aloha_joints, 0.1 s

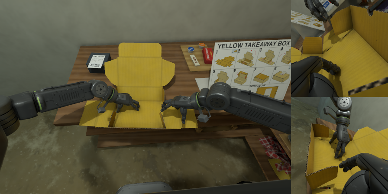R joints 41 66 -63 124 73 -44 5, 396 -144 912, -11 18 -98, 64 77 6, 81, tips 13 -10 103, 20 89 104, 6 89 105, -8 34 56, -18 33 50. L joints 68 35 -98 87 103 -37 -49, 487 54 832, 1 -4 -100, -7 100 -4, 81, tips 13 11 103, 20 -89 104, 5 -90 105, -8 -33 56, -17 -32 51. Torso joints 758. Base. Head -5 53. Camera 122 -5 1420, 60 -5 -80, -8 -100 0
[1.195, 0.617, -1.713, 1.512, 1.802, -0.654, -0.863, 1.00, 0.013, 0.011, 0.103, 0.020, -0.089, 0.104, 0.005, -0.090, 0.105, -0.008, -0.033, 0.056, -0.017, -0.032, 0.051, 0.710, 1.148, -1.098, 2.171, 1.267, -0.762, 0.079, 1.00, 0.013, -0.010, 0.103, 0.020, 0.089, 0.104, 0.006, 0.089, 0.105, -0.008, 0.034, 0.056, -0.018, 0.033, 0.050, 0.758, 0.000, 0.000, 0.000, -0.081, 0.931]

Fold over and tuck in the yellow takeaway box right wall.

[1.169, 0.601, -1.712, 1.476, 1.814, -0.651, -0.892, 0.91, 0.014, -0.004, 0.107, 0.020, -0.089, 0.104, 0.004, -0.090, 0.107, -0.008, -0.033, 0.056, -0.017, -0.032, 0.050, 0.639, 1.358, -1.056, 2.155, 1.575, -0.662, 0.038, 1.00, 0.012, -0.010, 0.103, 0.020, 0.090, 0.104, 0.006, 0.089, 0.105, -0.008, 0.034, 0.055, -0.017, 0.033, 0.050, 0.757, 0.000, 0.000, 0.000, -0.082, 0.931]
